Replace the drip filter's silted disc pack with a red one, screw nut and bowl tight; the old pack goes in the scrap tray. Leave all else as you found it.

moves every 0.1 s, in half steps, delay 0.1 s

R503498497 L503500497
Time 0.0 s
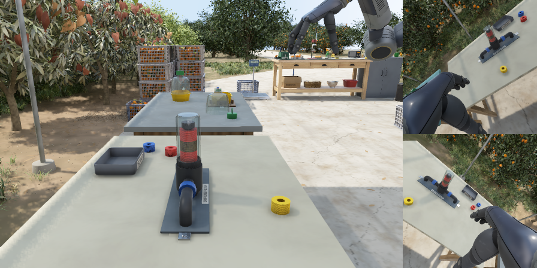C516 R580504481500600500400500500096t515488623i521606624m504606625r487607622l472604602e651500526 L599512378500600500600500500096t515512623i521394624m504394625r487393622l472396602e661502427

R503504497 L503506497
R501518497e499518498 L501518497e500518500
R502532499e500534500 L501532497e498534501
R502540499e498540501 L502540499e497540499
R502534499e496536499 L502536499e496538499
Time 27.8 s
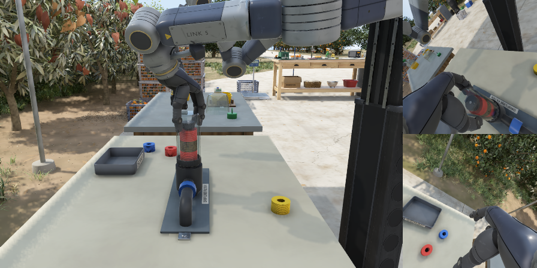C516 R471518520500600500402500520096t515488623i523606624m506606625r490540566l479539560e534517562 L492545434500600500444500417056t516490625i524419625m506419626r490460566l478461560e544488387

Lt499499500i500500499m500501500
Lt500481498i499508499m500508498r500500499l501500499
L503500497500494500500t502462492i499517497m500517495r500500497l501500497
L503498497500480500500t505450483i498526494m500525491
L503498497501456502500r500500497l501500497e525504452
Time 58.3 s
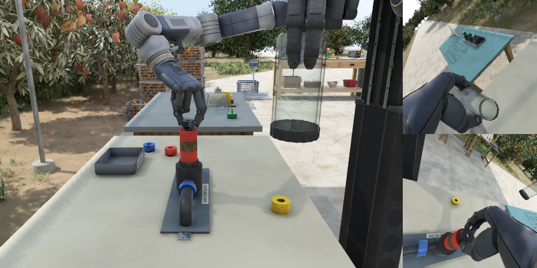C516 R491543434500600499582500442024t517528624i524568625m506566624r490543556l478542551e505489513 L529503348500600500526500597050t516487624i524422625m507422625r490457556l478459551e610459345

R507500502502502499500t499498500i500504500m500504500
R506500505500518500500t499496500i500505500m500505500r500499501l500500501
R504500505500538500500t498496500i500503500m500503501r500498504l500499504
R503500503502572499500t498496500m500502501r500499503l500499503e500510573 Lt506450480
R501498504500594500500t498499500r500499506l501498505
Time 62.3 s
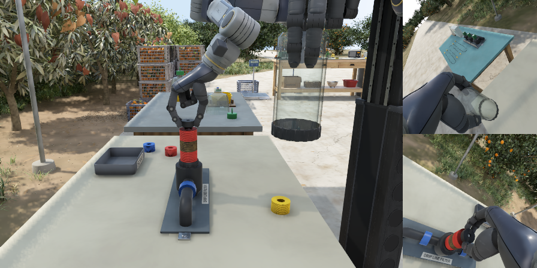C516 R492543434500600500401500511023t513529624i524568625m506567625r490540559l479540553e505471502 L529503348500600500526500597049t514486624i524422625m507422625r490457556l478459551e609459345

R500498500500394500500e495478598 Lt506450481
R501498497497396499500t504521494r499501499l500501499
R504498499499402498500e507472569
R504498499497420499500
R503498497497436499500i499490498r500502499e505488530
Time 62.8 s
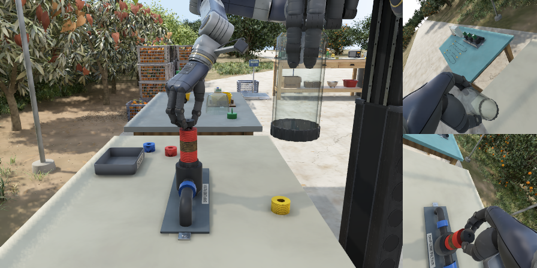C516 R492543434500600501429501430023t514529624i523568625m506567625r490541557l478542551e504464526 L529503348500600500526500597050t515486624i524422625m507422625r490457556l478459551e610460345

R503498497497444499500t504519494i499492498m500493498
R503498497498446501500t504521493i499491498m500492498
R503498497500444500500
R505498496500444500500e497580516
R505498496497444499500e500598508
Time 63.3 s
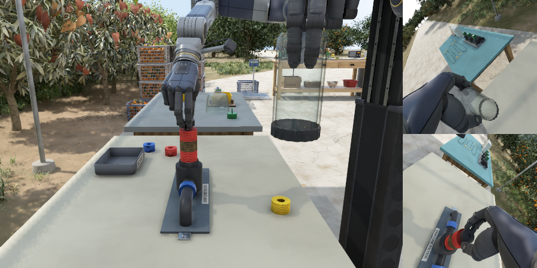C516 R492543434499600501482501402023t515528624i524567625m506566625r490543556l478542551e505467533 L529503348500600500526500597050t515486624i524422625m507422625r490457556l478459551e610460345

R505498496499436498500e505608490
R505498496499422498500e506602460
R506500498499412498500
R508500498502402499500
R508498498502398499500t501517495i499493498m500495498
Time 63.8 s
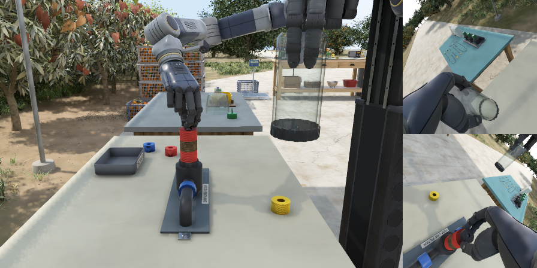C516 R491543434499600500543500410023t516528624i524568625m506566625r490543556l478542551e506491528 L529503348500600500526500597050t515486624i524422625m507422625r490457556l478459551e610460345

R508498500499422498500t500506499i500497500m500498500e496484409
R508498500499452498500t500499500i500501500m500501500 Lt506450480
Rt499498500i500502500m500502500
R507500502502498499500t499498500i500503500m500504500
R505500503501516497500t499497500i500505500m500505500
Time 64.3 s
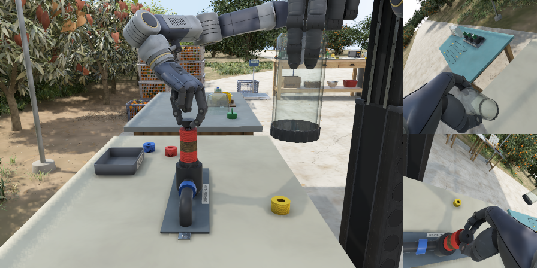C516 R492543433499600499586500449028t517525625i524569625m506567625r490543556l478542551e505489510 L529503348500600500526500597050t517486624i524422625m507422625r490457556l478459551e610460345

R503500503501534497500t498496499i500503500m500505500r500498504l501498502
R502500506502564499500t498496499r500499504l500499503
R502496506501592502500t498498500r500498507l501498506e502504594
R504496505500596500500t499500500l500499504
R505496503497590499500r500500503l500500502
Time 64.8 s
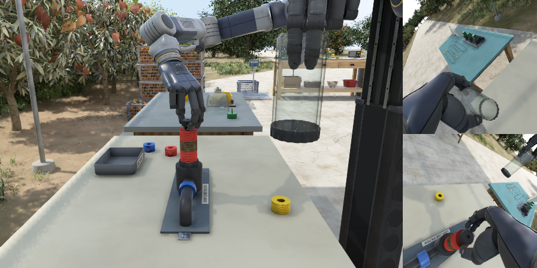C516 R492543433499600501553501415038t515520624i524573625m506573625r490541561l478540555e505491525 L529503347500600500526500597050t517486624i524422625m507422625r490457556l478459551e610460345

R503498501498584501500r500500502l500500502e503470549
R503498501500576500500r500500502e500468527
R503500501500570500500
R503500501500570500500r500500501l500500501
R501498502499570498500r500500501
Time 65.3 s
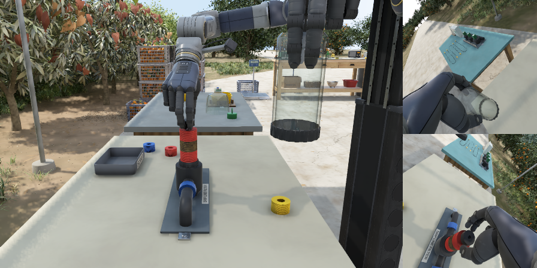C516 R492543434500600501473501404037t515520624i524573625m506573625r490540565l478539558e506484537 L529503348500600500526500597050t517486624i524422625m507422625r490457556l478459551e610459345

R501498502499570498500
R501498502500574500500
R501498502501586502500e492508440
R500500500501596502500
R502500499500604500500e497512403
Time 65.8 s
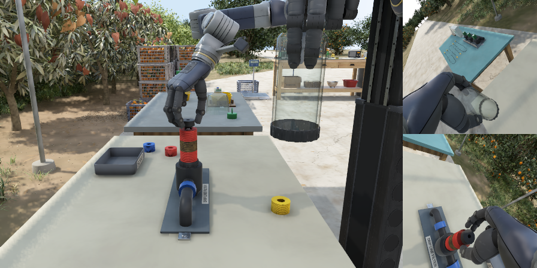C516 R492543434501600500420501440037t515520624i524573625m506573625r490540566l478540559e504483528 L529503348500600500526500597050t517486624i524422625m507422625r490457556l478459551e610460345

R503498501500608500500
R501498502501608502500e513514393
R501500504502610499500
R504500505502610499500e526504402
R506502505502608499500e526472408
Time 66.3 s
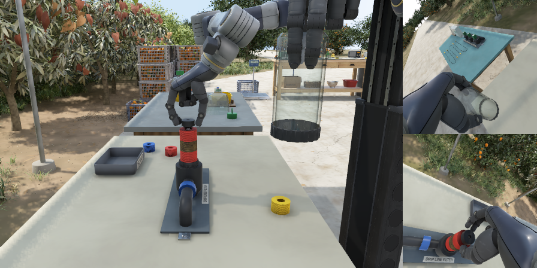C516 R492543434500600499411500546037t515520624i524573625m506573625r490540566l478540559e507488502 L529503347500600500526500597050t517486624i524422625m507422625r490457556l478459551e610460345

R503500503502606499500e527452414
R501496502500600500500t500505500i499495500m500495500e529462426
R501496502498574501500
R501498504498544501500i500495500m500495500e514496471
R501498504500518500500t500504500i500500499m500500499
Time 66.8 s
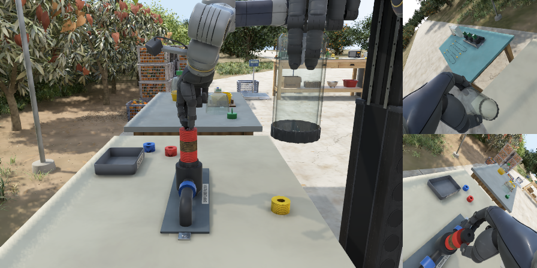C516 R492543433500600500476500597030t515525624i524569626m506570626r490540566l478540559e513481482 L529503347500600500526500597050t517486624i524422625m507422625r490457556l478459551e610460345

R503498501500504500500i500501500m500501500
Rt500504500
Rt500504500
Rt500504500
Rt500503499i499496499m500497499
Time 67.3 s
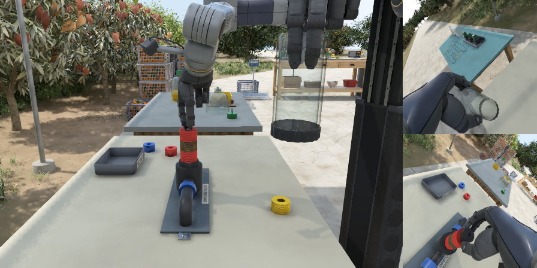C516 R492543433500600500481500598027t515529624i524571626m506571626r490540566l478540559e514480480 L529503348500600500526500597050t517486624i524422625m507422625r490457556l478459551e610460345

R502500506t501511497i499492499m500493498r500500497l501500498
R502500508t502518494i499489497m499489496
Rt502520493r500500497l501501497
Rt502521493i498490497m500490497r500500497
Rm500491497r500500497l500500498
Rr500500497l500500498
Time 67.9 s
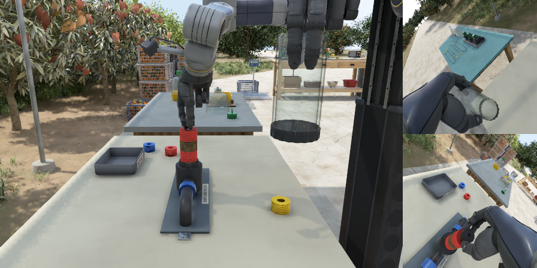C516 R492543433500600500481500598023t516530624i524568625m506568625r490540562l479540556e514480481 L529503347500600500526500597050t517486624i524422625m507422625r490457556l478459551e610460345

R502498506500492500500t502528489i498486496m499487495r500500497l500500498
R504496505500476500500t502529488l500501498
R502496506500450500500t502530488m500487495r500501497l500501498
R502494506500420500500i498485496l500501498e477476541
R502492506500400500500
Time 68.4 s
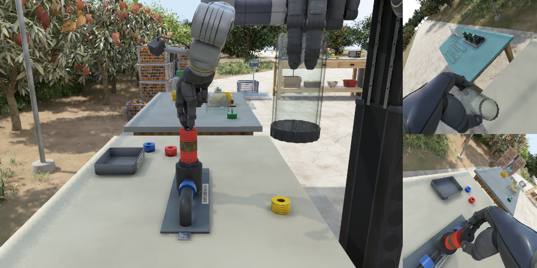C516 R492543433500600500468500595022t516530624i524568625m505568625r490540559l478541553e512479484 L529503347500600500526500597050t517486624i524422625m507422625r490457556l478459551e610460345

R499492504500396500500r499501499e473464567
R499492504500398500500e477458572
R499490504498398501500e480462582
R499490503498396501500r500502499e484472589
R499490503498396501500e489478598
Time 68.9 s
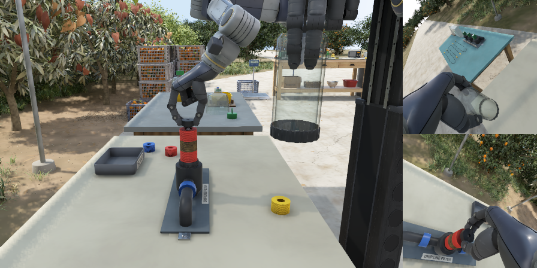C516 R493542434501600500402501520022t516530624i524568625m506568625r490542556l478542551e505469503 L529503348500600500526500597050t517486624i524422625m507422625r490457556l478459551e610460345

R501490502498396501500e495484598
R500492500498396501500e502486592
R500492500498406501500e506484573
R502492499498424501500e508476546 Lt503450480
R502492499497434499500e507482529
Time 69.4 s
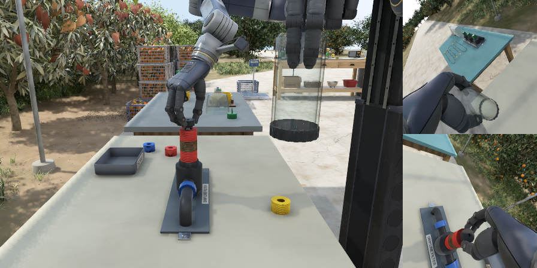C516 R492542435500600501428501431022t516530624i524568625m506568625r490543556l478542551e504465527 L529503348500600500526500597050t517486624i524422625m507422625r490457556l478459551e610460345

R502492499497438499500e504500526
R502492499498440501500
R501492497498442501500
R503492497498442501500e497580516
R503490497498434501500e501610504
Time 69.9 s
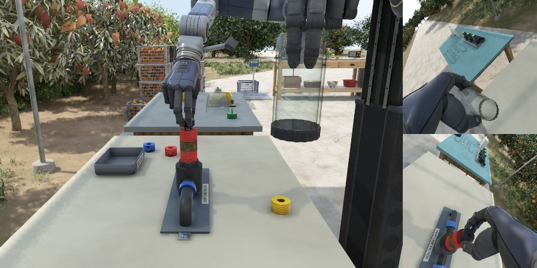C516 R492542435501600501478501402022t515530624i524567625m506568625r490543556l478542551e505468534 L529503348500600500526500597050t515487624i524422625m507422625r490457556l478459551e610460345

R503490497498426501500e506622479
R503492497498418501500e504588453
R506492498500408500500t501530487i498487496e497540423
R506492498500398500500e492502400 Lt506450480
R506492498499394498500e494480380
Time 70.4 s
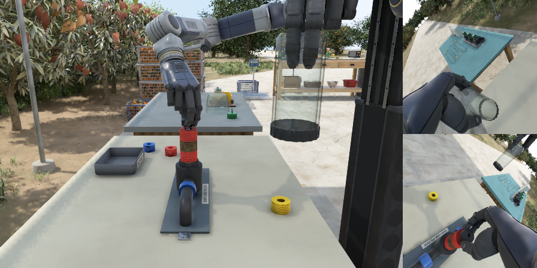C516 R492542435499600500549501413022t516530624i524567625m506568625r490543556l478542551e506491527 L529503348500600500526500597050t515487624i524422625m507422625r490457556l478459551e610460345

R506496500502400499500e504472379
R508496500502428499500
R508496500502456499500
R509498501502478499500
hold
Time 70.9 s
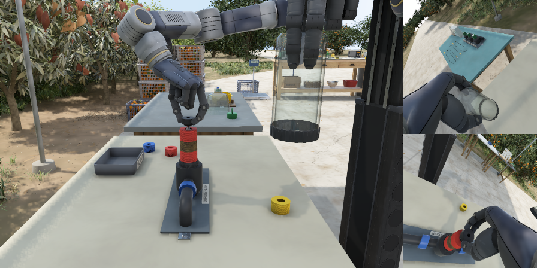C516 R492541434500600499595500469022t515530624i524567625m506568625r490543556l478542551e506486503 L529503348500600500526500597050t516487624i524422625m507422625r490457556l478459551e610460345

hold
R507496502
R507480502
R509464501e499480498
R519454500502504499500e497478509
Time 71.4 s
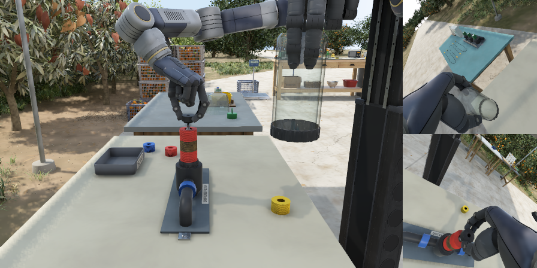C516 R492538434500600499596499472022t515530624i524567625m506568625r490543556l478542551e506485502 L529503348500600500526500597050t516487624i524422625m507422625r490457556l478459551e610460345

R529456506502510499500e491482524
R546472506500518500500
R567490506500526500500
R583506505500534500500
R594520504500536500500e502528558
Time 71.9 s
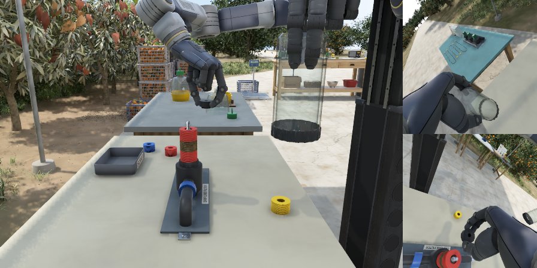C516 R504531434500600500590500457022t514531624i524567625m506569625r490543556l478542551e504483512 L529503348500600500526500597050t516487624i524422625m507422625r490457556l478459551e610460345

R589542501499532498500e505528551
R574564502499528498500
R558582503500522500500
R545590503500518500500
R534594502500514500500e516548510
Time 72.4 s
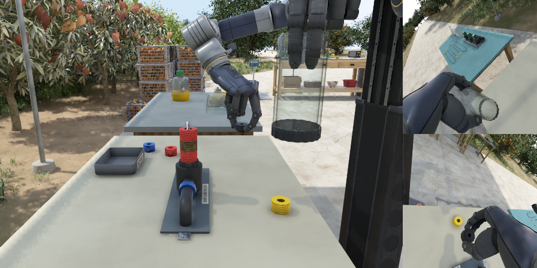C516 R524548434500600500575500434022t514531624i524567625m506569625r490543556l478542551e506493525 L529503348500600500526500597050t516487624i524422625m507422625r490457556l478459551e610460345

R528592504498510501500e514542506
R522578504498508501500e514538504
R516562503500506500500e514534498
R511552503e511526496
R509546501498502501500e511524496
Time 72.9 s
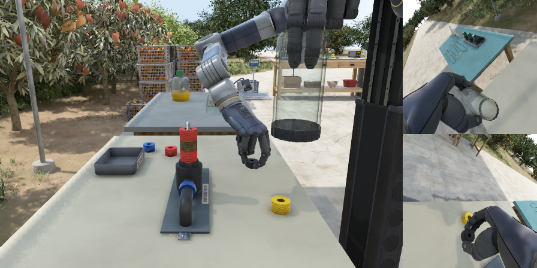C516 R530570434500600501569500428022t514531624i524567625m506569625r490543556l478542551e510504526 L529503348500600500526500597050t516487624i524422625m507422625r490457556l478459551e610460345

R505544503e511524496
R503544503e511522494
R505544503
R503542503t503522492i498489497m500489496
R501538502t501508498i499496499m500496499
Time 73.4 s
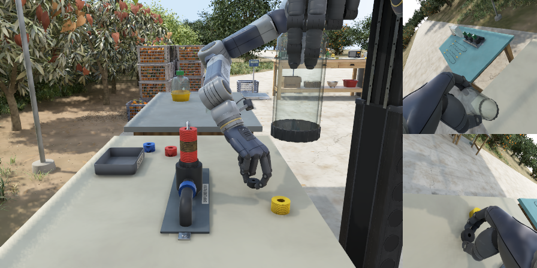C516 R532583434500600500569500427022t514531624i524567625m506569625r490543556l478542551e513511525 L529503348500600500526500597050t516487624i524422625m507422625r490457556l478459551e610460345

R501530502t500499500i500501500m500501500 Lt506450480
R501514502t500498500i500502500m500502500
Rt500498500i500503500m500503500
Rt500497500i500504500m500504500
Rt500491500i500506500m500506500r500498504l500499502
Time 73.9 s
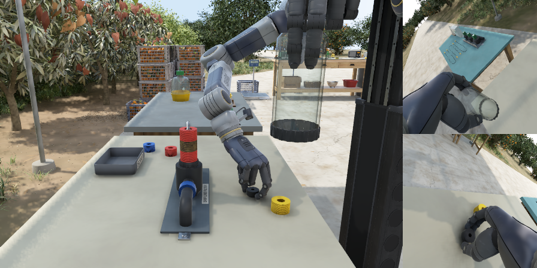C516 R531588434500600500569500427029t514528624i524571625m506572625r490543556l478542551e515514524 L529503348500600500526500597050t517487624i524422625m507422625r490457556l478459551e610460345

Rt501492500i500503500m500503500r500499503l501498505
Rm501500500r500498506l500499503
Rm500498500r500499504l500500502
R503498501r500500504l500500502
Rr500500502
